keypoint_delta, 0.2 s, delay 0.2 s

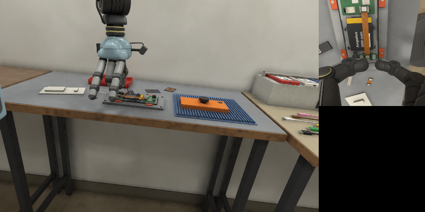R -127 207 638, 6 100 -2, -15 -1 -99, 11, tips 0 -18 157, 30 125 157, 0 16 160, -30 125 157. Camera 254, 4 37 93, 100 -10 0

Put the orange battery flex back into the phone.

R404509525531498485515496480t500499500i500500500m500501500r500500500
